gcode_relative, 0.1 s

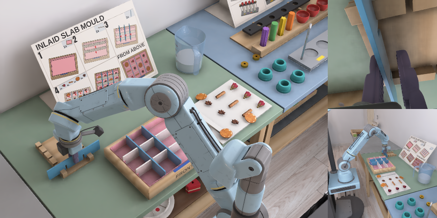R 568 228 816, 0 0 -100, 100 0 0, 16. Base. Camera -341 642 2014, 53 -46 -71, -65 -76 0

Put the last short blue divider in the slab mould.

G91 G1 X0.0 Y0.0 Z0.0 A0.0 B0.0 C0.0 S0.7
